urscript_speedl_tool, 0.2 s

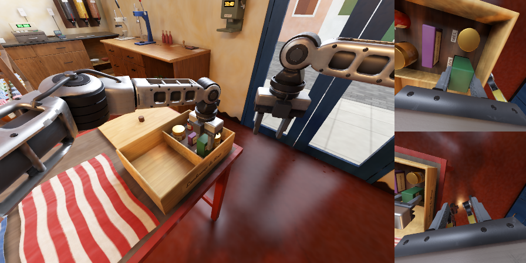R 204 273 324, 0 100 0, 96 0 -27, 52. L 27 388 390, 0 100 0, 74 0 -67, 40. Base. Head 3 40. Camera 1275, 0 64 76, 100 0 0

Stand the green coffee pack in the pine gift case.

speedl(in_tool([0.000, 0.000, 0.000, 0.00, 0.00, 0.00]), a=5) # right
rq_move(134) # right
speedl(in_tool([-0.007, -0.001, 0.011, 0.00, 0.00, 0.00]), a=5) # left
rq_move(168) # left
set_base([0.000, 0.000, 0.00])
set_head([0.00, 0.00])
